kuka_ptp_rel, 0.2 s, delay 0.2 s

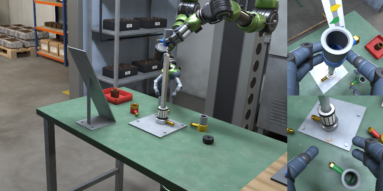R joints -12 -13 76 68 -55 18, 433 -33 102, 66 33 -68, 46 -89 1, 54, tips 0 -36 145, 12 35 146, -12 35 146. L joints -3 -2 109 61 -95 44, 525 37 357, 58 -51 -64, -66 -75 0, 31, tips 0 24 145, 12 -24 147, -12 -25 146. Torso joints 793. Base. Camera 1545 848 563, -70 -64 -32, -69 73 5

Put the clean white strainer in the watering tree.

R: PTP_REL {A1 5.84, A2 0.02, A3 -2.87, A4 -2.33, A5 -4.95, A6 -5.03}
R: GRIP(55.0)
L: PTP_REL {A1 0.00, A2 0.08, A3 -0.13, A4 0.00, A5 0.01, A6 -0.01}
L: GRIP(16.8)
